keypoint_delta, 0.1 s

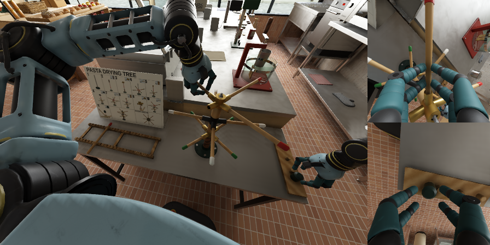R 490 522 149, 0 100 0, -2 0 100, 39, tips 19 -28 131, 19 28 131, -19 28 131, -19 -28 131. L 65 261 375, 32 89 34, 76 -45 46, 5, tips 18 10 130, 19 -11 130, -19 -11 130, -19 10 131. Base. Camera 1369, 0 78 63, 100 0 0

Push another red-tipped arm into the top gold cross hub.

R500500500500500505500500496t500500500i500500500m500500500r500500500 L503501495496502497504497502t500482491i500530482m500530482r500470481 B500500500
